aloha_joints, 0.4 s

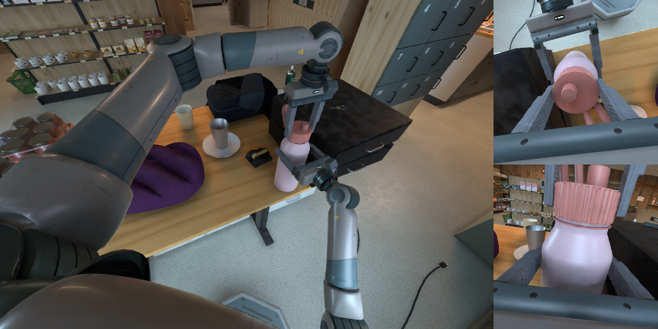R joints 12 -4 -14 108 -135 47 -38, 672 59 208, 69 71 -9, 72 -70 0, 103. L joints 94 17 -87 84 -87 94 -73, 657 43 298, 1 0 -100, -65 76 0, 77. Torso joints 823. Camera 128 29 705, 61 23 -76, 36 -93 0
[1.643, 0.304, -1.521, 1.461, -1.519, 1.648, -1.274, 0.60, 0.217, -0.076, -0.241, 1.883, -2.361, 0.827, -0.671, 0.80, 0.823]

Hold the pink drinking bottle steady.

[1.628, 0.305, -1.510, 1.460, -1.531, 1.650, -1.831, 0.52, 0.218, -0.074, -0.241, 1.881, -2.355, 0.826, -0.673, 0.72, 0.823]
